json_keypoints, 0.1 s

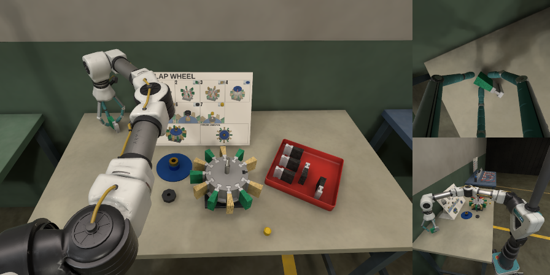R 764 -207 38, 14 5 -99, -93 -34 -15, 37, tips 0 -25 200, 21 12 200, -22 12 199. Base. Camera -178 -308 752, 67 -26 -69, -35 -94 1
{"arm": {"points": [747.1, -213.7, 156.3, 790.7, -197.4, 42.1, 738.1, -217.0, 33.4], "thumb": [0.0, -25.0, 199.6], "index": [21.2, 12.4, 199.7], "middle": [-21.6, 12.5, 199.4]}, "base": [0.0, 0.0, 0.000]}

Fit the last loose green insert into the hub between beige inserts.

{"arm": {"points": [747.5, -213.7, 156.1, 785.2, -199.6, 40.9, 744.1, -214.9, 34.2], "thumb": [0.0, -15.0, 199.6], "index": [11.2, 6.4, 199.7], "middle": [-11.6, 6.5, 199.4]}, "base": [-0.1, 0.1, 0.000]}
